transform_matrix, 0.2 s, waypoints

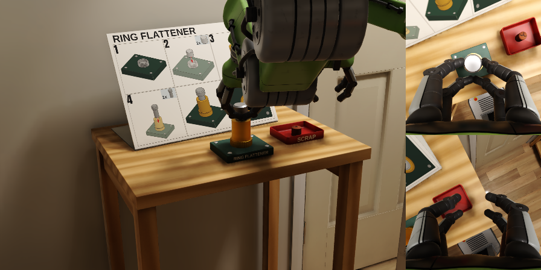R 514 -236 116, 35 -19 -92, -49 -87 -1, 43, tips 18 -30 146, 18 30 146, -18 30 146, -18 -30 147. L 513 7 108, 39 -18 -90, -41 -91 0, 27, tips 19 20 146, 18 -23 146, -18 -5 142, -18 5 142. Base. Camera -423 559 448, 85 -41 -34, -44 -90 -3
right matrix: 0.802 -0.486 0.349 0.514 -0.448 -0.874 -0.188 -0.236 0.396 -0.005 -0.918 0.116; gripper: 0.043; thumb: 0.018 -0.030 0.146; index: 0.018 0.030 0.146; middle: -0.018 0.030 0.146; ring: -0.018 -0.030 0.147
left matrix: 0.824 -0.409 0.392 0.513 -0.369 -0.913 -0.175 0.007 0.430 0.000 -0.903 0.108; gripper: 0.027; thumb: 0.019 0.020 0.146; index: 0.018 -0.023 0.146; middle: -0.018 -0.005 0.142; ring: -0.018 0.005 0.142
base: 0.000 0.000 0.000

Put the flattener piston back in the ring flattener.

right matrix: 0.802 -0.486 0.349 0.514 -0.447 -0.874 -0.189 -0.236 0.396 -0.005 -0.918 0.116; gripper: 0.044; index: 0.018 0.031 0.146
left matrix: 0.825 -0.407 0.392 0.515 -0.368 -0.913 -0.174 0.008 0.429 -0.001 -0.903 0.109; gripper: 0.012; thumb: 0.018 -0.004 0.136; index: 0.017 0.011 0.130; middle: -0.018 0.010 0.133; ring: -0.018 -0.010 0.133
